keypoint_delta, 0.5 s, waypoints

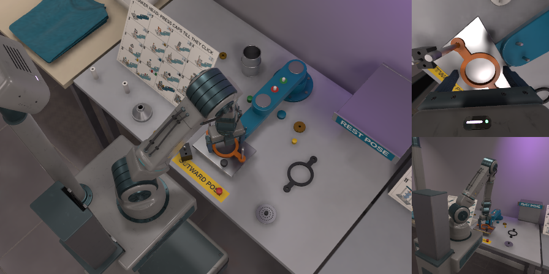R 30 1489 742, 0 100 -1, 95 0 30, 104. Base. Camera 1555, -2 89 46, 100 3 0

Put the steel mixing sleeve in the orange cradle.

R507419521499500507503500493 B500500500
